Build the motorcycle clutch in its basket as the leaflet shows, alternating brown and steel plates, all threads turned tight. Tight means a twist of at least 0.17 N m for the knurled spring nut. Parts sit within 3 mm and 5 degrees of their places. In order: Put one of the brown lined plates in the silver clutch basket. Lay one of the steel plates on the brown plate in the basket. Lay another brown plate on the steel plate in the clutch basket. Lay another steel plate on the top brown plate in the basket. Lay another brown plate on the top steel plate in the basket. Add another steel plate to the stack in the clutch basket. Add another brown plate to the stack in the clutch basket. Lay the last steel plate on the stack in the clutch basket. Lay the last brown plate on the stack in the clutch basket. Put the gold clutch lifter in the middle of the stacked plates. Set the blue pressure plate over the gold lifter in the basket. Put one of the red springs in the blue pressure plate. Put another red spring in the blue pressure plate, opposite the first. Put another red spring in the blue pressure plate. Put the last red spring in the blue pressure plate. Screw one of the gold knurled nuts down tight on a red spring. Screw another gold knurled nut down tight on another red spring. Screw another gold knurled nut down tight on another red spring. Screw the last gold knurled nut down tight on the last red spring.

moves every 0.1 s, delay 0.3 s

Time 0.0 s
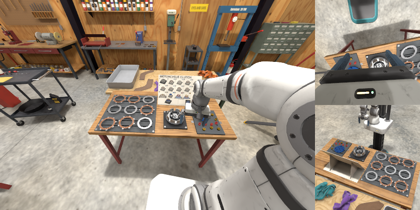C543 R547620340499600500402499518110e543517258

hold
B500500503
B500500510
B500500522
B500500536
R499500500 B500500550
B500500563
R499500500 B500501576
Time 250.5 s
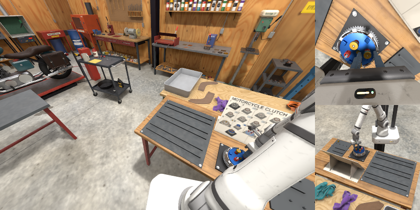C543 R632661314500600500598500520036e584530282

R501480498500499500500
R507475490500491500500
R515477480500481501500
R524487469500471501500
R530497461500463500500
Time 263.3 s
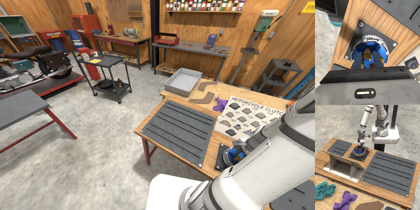C543 R616660310500600500477500597032e574525278

R500500500499439500500
R500500500499440500500
R500500500500440501500
R500499500500440501500
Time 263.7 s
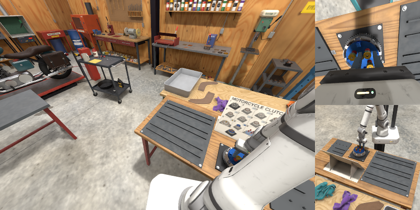C543 R616660310500600500410500544032e574525278

R500499500500440500500
R500500500500440500500
R500500500500440500500
R500500500500440500500
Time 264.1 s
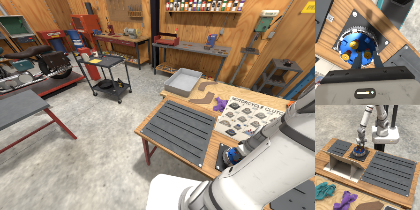C543 R616660310500600500413500450032e574525278

R500499500500444500468
R500500500500464500500
R500500500500486500500
hold
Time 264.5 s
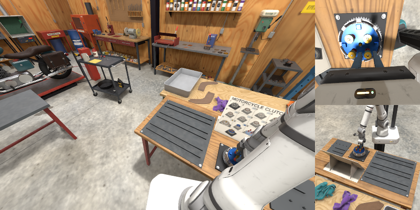C543 R616660310500600500470500405032e574525278

R500500501500500500500
hold
hold
hold
R500500500500525500500
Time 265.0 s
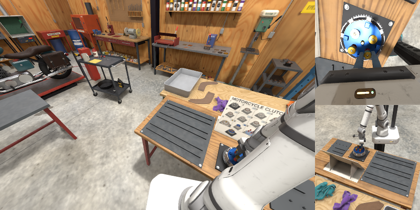C543 R616660310500600500482500402023e574525278

R500500500500549500500
R500500500500559500500
R500500500500560500500
R500500500500560499500
R500500500500560499500
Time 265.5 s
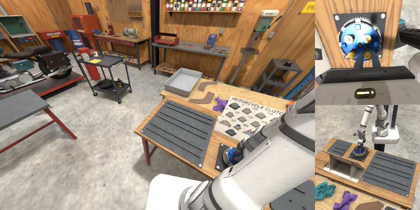C543 R616660310500600500433500426023e574525278

R500500500500560499500
R500500500500561500500
R500500500500561500500
R500500500500560499500
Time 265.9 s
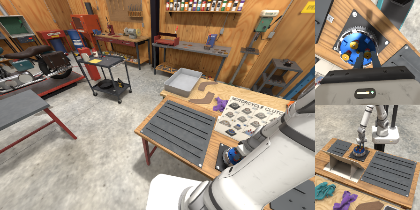C543 R616660310500600500401500514023e574525278

R500500500500560499500
R500500500500560499500
R500500500500560500500
R500500500500560500500
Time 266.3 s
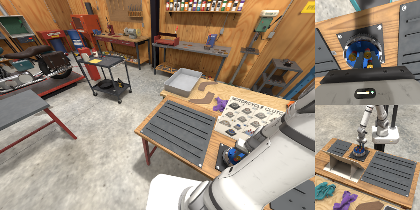C543 R616660310500600500447500585023e574525278

R500500500500560500500
R499500501500560499500
R500500501500561499500
R500500501500561500500
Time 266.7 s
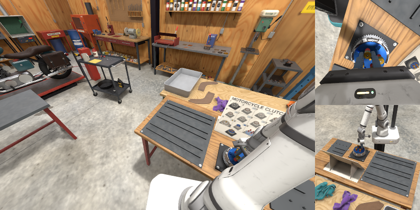C543 R616660310500600500520500598023e574525278

R500500501500560500500
R500500501500560500500
R500500501500560500500
R500500501500560499500
